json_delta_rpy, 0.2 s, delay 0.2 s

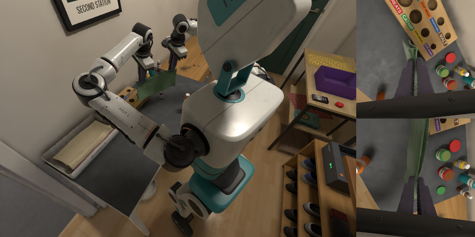R 503 -136 223, 23 -2 -97, 97 -7 23, 7. L 517 53 223, 24 -2 -97, 97 -8 24, 7. Base. Camera -105 404 728, 46 -47 -75, -68 -73 5

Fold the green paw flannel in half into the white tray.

{"right": {"grip": 0.05}, "left": {"position": {"x": 0.2, "y": 0.6, "z": -0.2}, "grip": 0.04}, "base": {"forward": 0.0, "left": 0.0, "turn_left": 6.6}}
